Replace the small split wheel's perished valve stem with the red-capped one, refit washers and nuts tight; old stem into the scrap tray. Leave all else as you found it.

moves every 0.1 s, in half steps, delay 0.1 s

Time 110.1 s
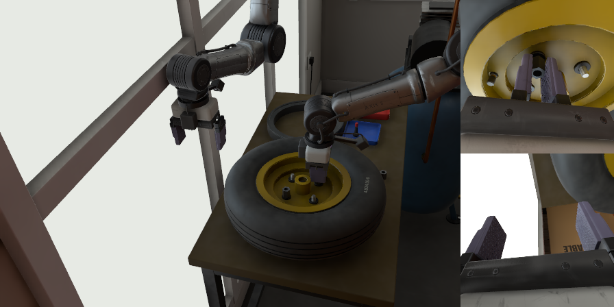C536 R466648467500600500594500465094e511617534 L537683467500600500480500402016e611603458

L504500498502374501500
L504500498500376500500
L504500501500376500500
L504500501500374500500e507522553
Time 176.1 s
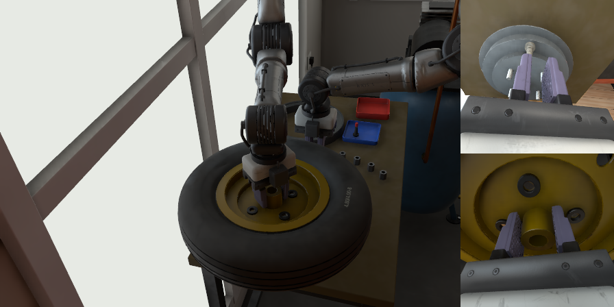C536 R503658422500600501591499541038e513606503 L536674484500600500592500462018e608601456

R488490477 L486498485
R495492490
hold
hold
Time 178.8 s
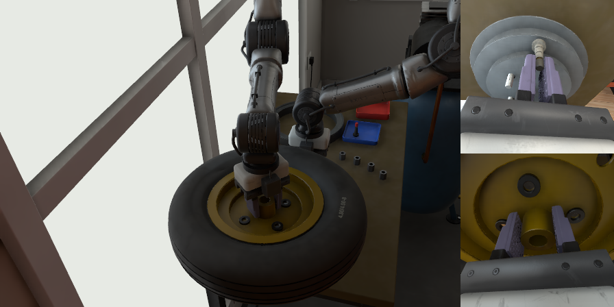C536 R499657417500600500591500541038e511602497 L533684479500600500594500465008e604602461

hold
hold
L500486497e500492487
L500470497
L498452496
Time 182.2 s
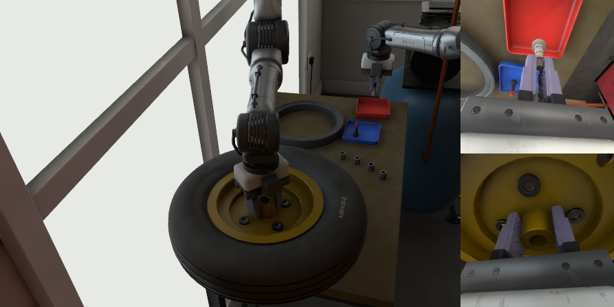C536 R499657417500600500591500541038e511602497 L603684575500600500594500465007e644617507

hold
L497502497
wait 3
L498512499
L498526499
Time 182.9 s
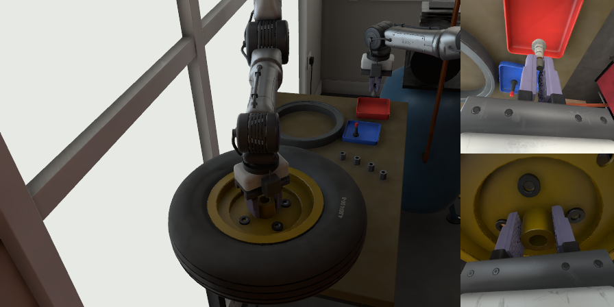C536 R499657417500600500591500541038e511602497 L602684574500600500594500465007e644617507

L498546499e486502507
L498558499
L498558496e494500519
L500546497e506498526
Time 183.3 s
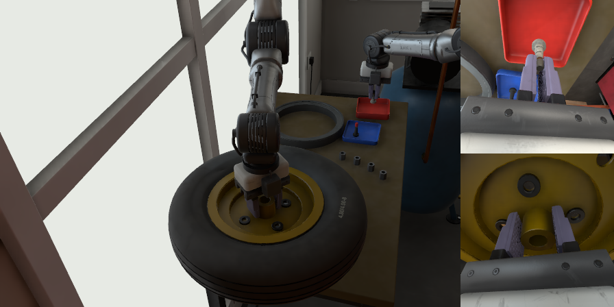C536 R499657417500600500591500541038e511602497 L602693575500600500593500465007e642618509

L501528498e507498519
L498514499
hold
hold
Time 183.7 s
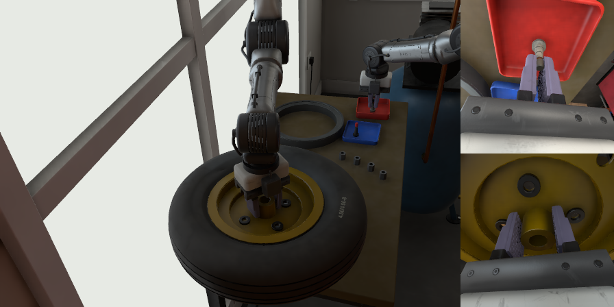C536 R499657417500600500591500541038e511602497 L602699575500600500594500465007e642617513

L500500497
hold
L500502497500500500515
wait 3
L498500499
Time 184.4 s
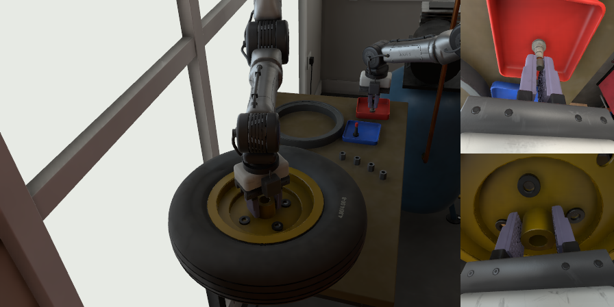C536 R499657417500600500591500541038e511602497 L602699574500600500594500465011e642617513

hold
L498498499
L500490497
L500478497
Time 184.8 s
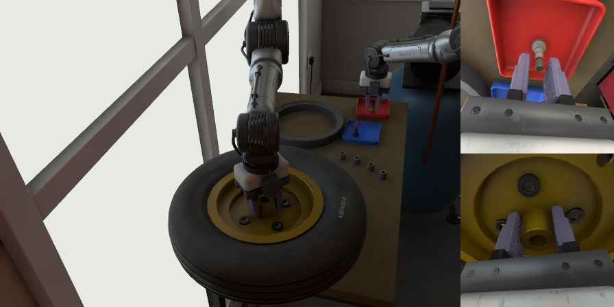C536 R499657417500600500591500541038e511602497 L602699575500600500594500465022e642617513

L498466496
L495460493
L489462482
L478468468e498502469
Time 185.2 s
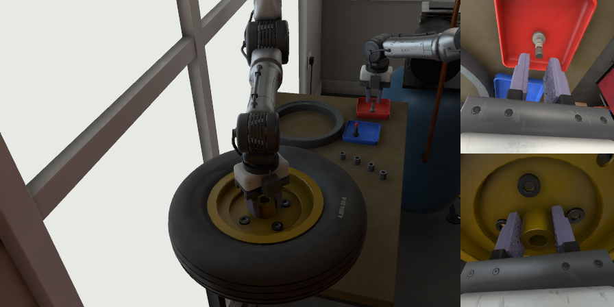C536 R499657417500600500591500541038e511602497 L602693574500600500594500465022e645617511

L463482445e488502456
L450494423e481502445
L439500406e478500439
L435502400e474498435
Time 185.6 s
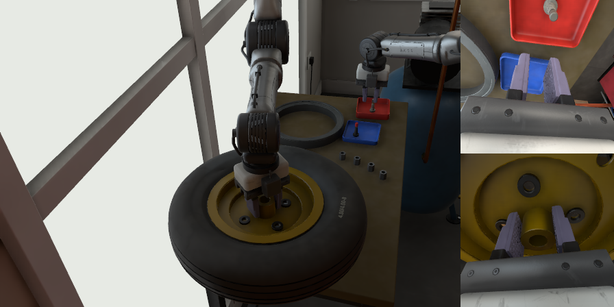C536 R499657417500600500591500541038e511603497 L596689564500600500594500465022e643617503

L439500406e474496441
L445500419e476494451
L461500441e483494464
L476500461e488496477
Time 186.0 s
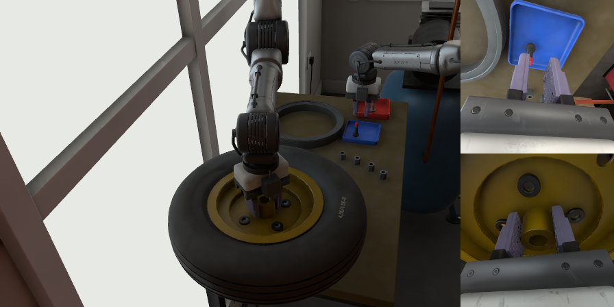C536 R499657417500600500591500541038e511603497 L583689546500600500594500465022e638617491

L487500481
L495500493
hold
hold
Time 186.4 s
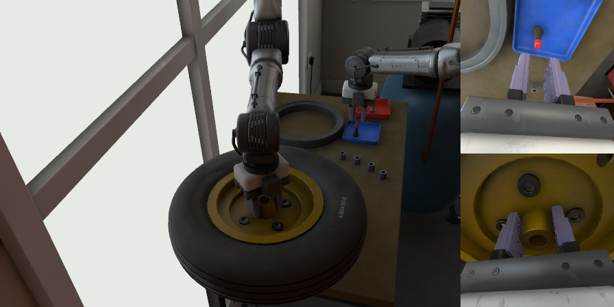C536 R499657417500600500591500541038e511602497 L580689541500600500594500465022e637616488

hold
hold
L498508499
L497518497
L496528499
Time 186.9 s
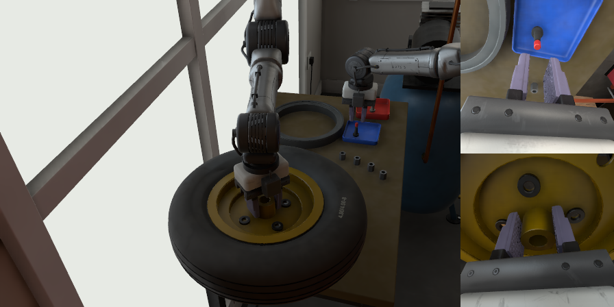C536 R499657417500600500591500541038e511602497 L580690541500600500594500465022e637616488

L496534499
L497536500
L498532499
L498522499
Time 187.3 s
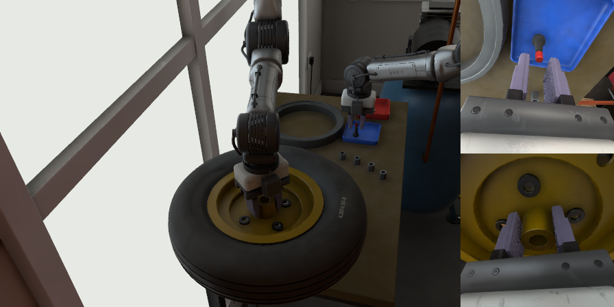C536 R499657417500600500591500541038e511602497 L580697541500600500594500465022e635617490

L498514496e493500499
Le493500496
hold
L498500499
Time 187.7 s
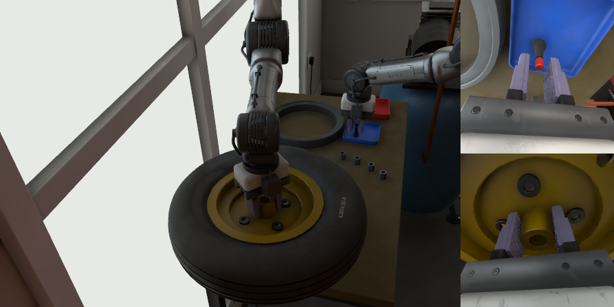C536 R499657417500600500591500541038e511602497 L580699541500600500594500465022e634617491

L498500499500500500478
hold
hold
hold
hold
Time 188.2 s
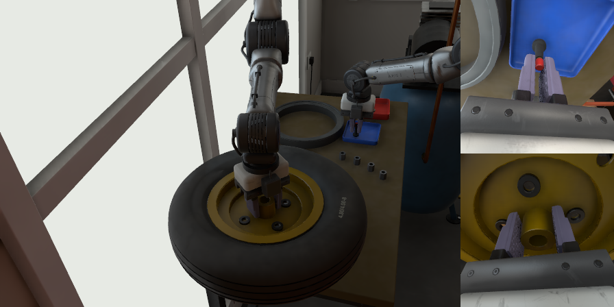C536 R499657417500600500591500541038e511602497 L580699541500600500594500465009e634617491

hold
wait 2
L500488497
L500472497
L500448497
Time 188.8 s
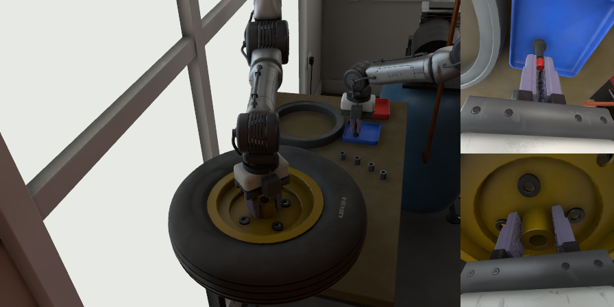C536 R499657417500600500591500541038e511602497 L580699541500600500594500465007e634617491

L497428497e515494479
L497412495e512494474
L489406488e508494472
L478416471e498492469
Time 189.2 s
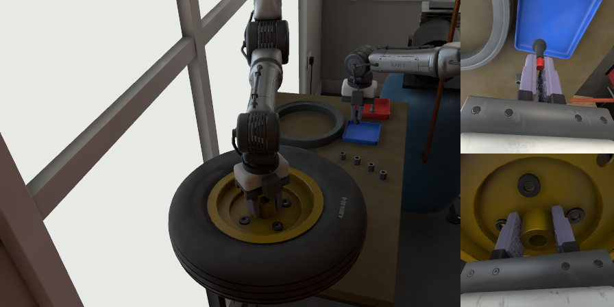C536 R499657417500600500591500541038e511603497 L579685540500600500594500465007e637616487

L462436449e483490462
L441462424e471488451
L427480406e460486448
L421492396e456482447
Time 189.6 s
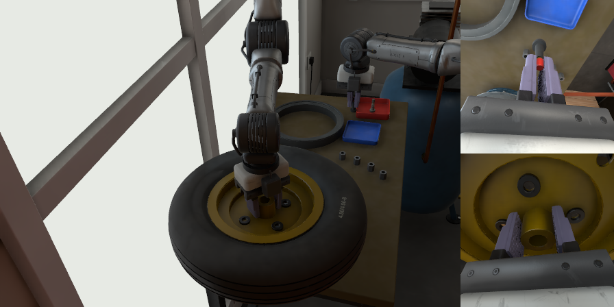C536 R499657417500600500591500541038e511603497 L572671531500600500594500465007e634614479

L418498393e453478447
L416500392e451478450
L416500392499500502500e450476454
L419500392e448474459
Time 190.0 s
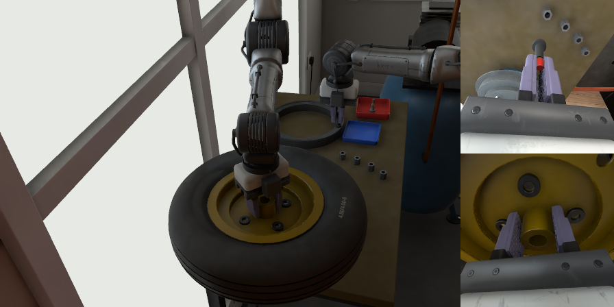C536 R499657417500600500591500541038e511602497 L556670510501600500594500465007e625610468

L419500394e447474463
L426500402e448476469
L435502416e453478475
L451502437
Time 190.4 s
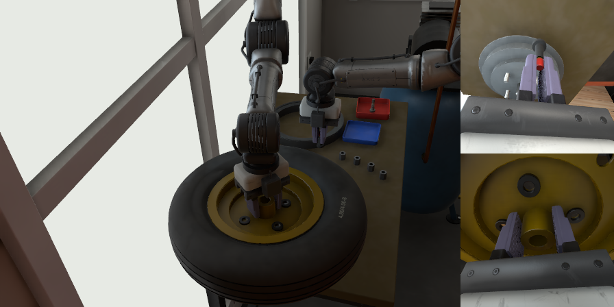C536 R499657417500600500591500541038e511603497 L540670489500600500594500465007e614605460

L468502457
L484502479
hold
hold
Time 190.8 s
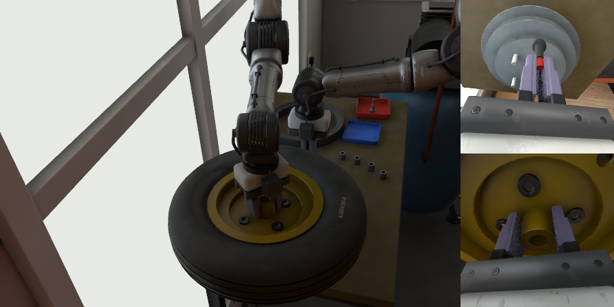C536 R499657417500600500591500541038e511603497 L532671479500600500594500465007e608602458

hold
hold
hold
L500508497
L500518497
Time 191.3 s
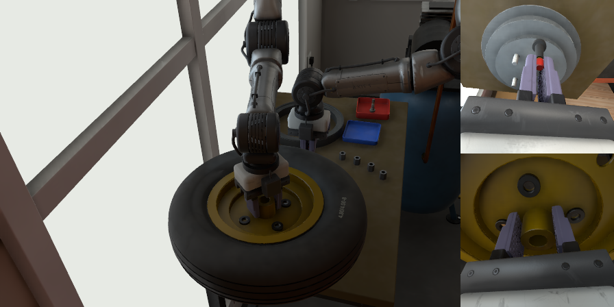C536 R499657417500600500591500541038e511603497 L532671479500600500594500465007e608602458

L500530500
L500540500
L498540499
L498534496
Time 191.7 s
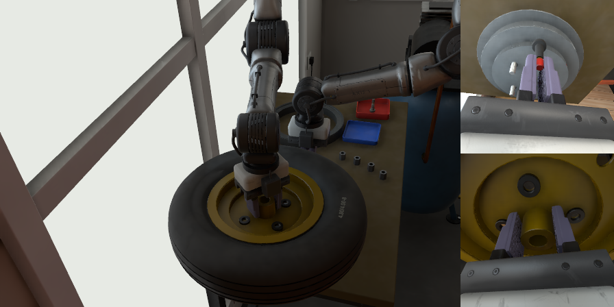C536 R499657417500600500591500541038e511603497 L533678479500600500594500465007e607604461

L498526499
L498520499
L498514499
L498508496
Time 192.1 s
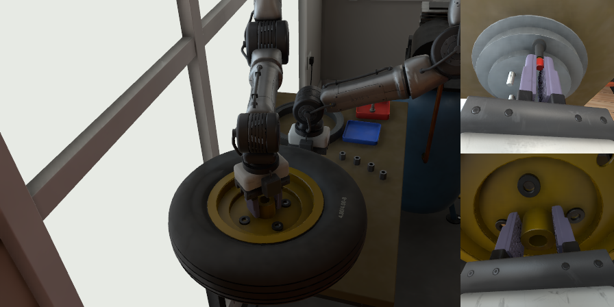C536 R499657417500600500591500541038e511603497 L532683479500600500594500465007e606605464

L500504497
hold
hold
L498500499
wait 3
L500500497500500500511
hold
hold
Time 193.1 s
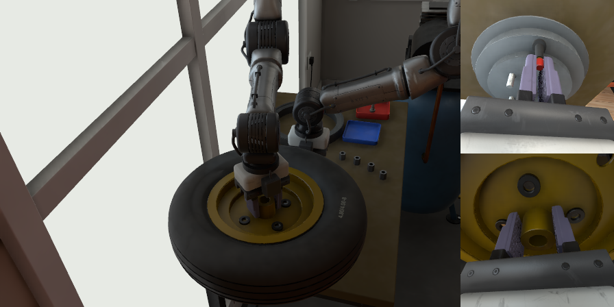C536 R499657417500600500591500541038e511603497 L532684479500600500593500465007e606605464

hold
hold
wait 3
L498492499
L500484497
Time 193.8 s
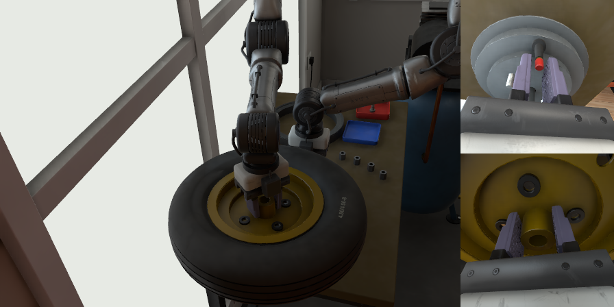C536 R499657417500600500591500541038e511603497 L532684479500600500594500465018e606605464

L500476497
L503476497500502500508
L514482502500508500500
L535490506500514500500
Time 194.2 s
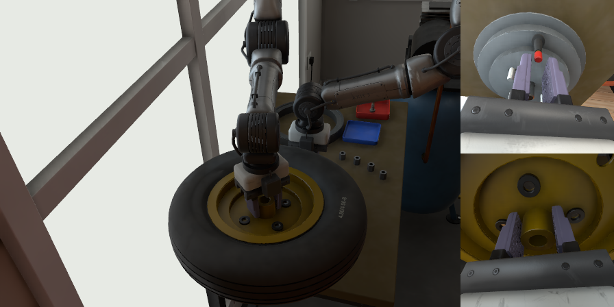C536 R499657417500600500591500541038e511603497 L533680479500600500593500464018e607604462

L563496512500524500500
L585500517500536500500e570494470
L608506521500544500500e581488467
L620512523500548500500e587486469
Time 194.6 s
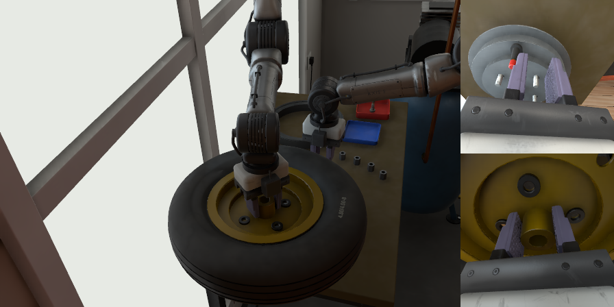C536 R499657417500600500591500541038e511603497 L545679482500600500586500449026e618604458

L624530524500550500500
L623548526500552500500
L611562524501546498500
L597564519501540498500e544498504
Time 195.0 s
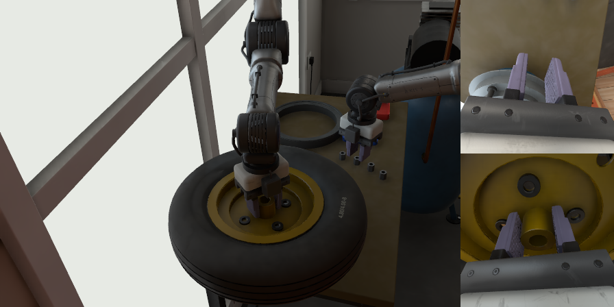C536 R499657417500600500591500541038e511603497 L570684487500600500563500422026e635602454

L571554513500530500500e527498505
R498490499 L546536508500520500500
R505490507 L520518504
R510492519 L506506500500502500500
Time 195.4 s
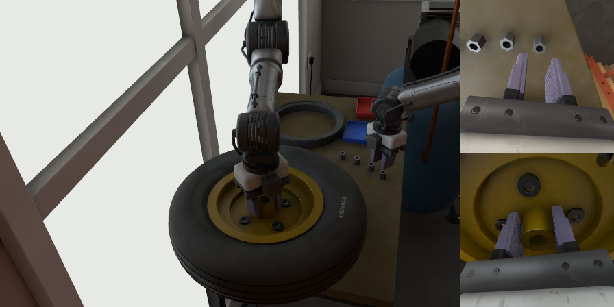C536 R499657417500600500591500541038e511602497 L586695491500600500544500410026e642601455

R521494537
R530494552
R539494568
R544494577
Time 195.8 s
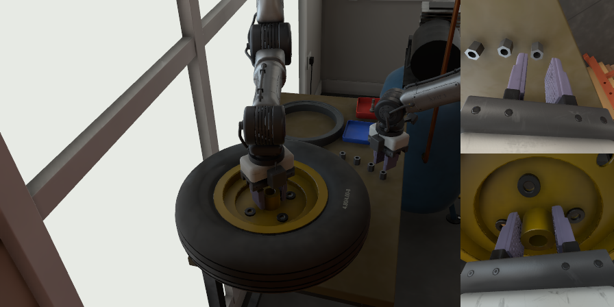C536 R503657424500600500591500541038e514607505 L587696491500600500543500410026e643602455

R546494581
R546494581
R546494581 L497498497
R547494580
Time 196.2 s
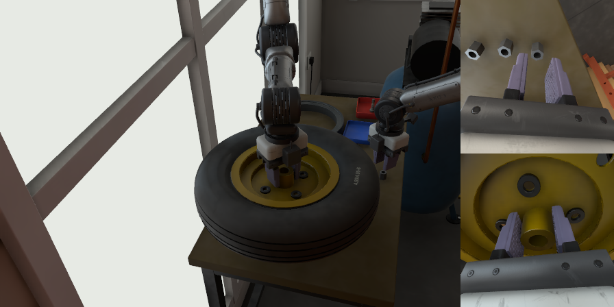C536 R513657441500600500591500541038e520615522 L587696491500600500543500410026e642602455

R546498579
R542504570
R531514556
R522526539
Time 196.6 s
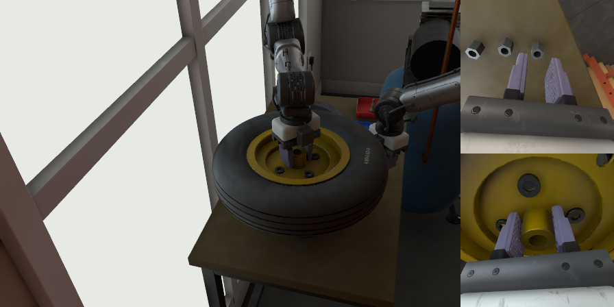C536 R522658457500600500591500541038e526618538 L586696491500600500543500410026e642602455

R512538520e512502523
R506546508e508500509
R502546501e502500501
R498540499e497500497
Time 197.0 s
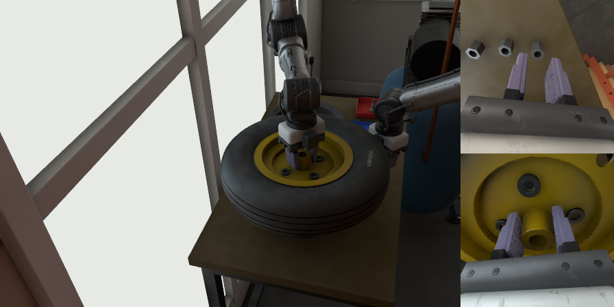C536 R525667463500600500591500541038e529618544 L586696491500600500543500410026e642602455

R497528497e498500496
R500516497
hold
hold
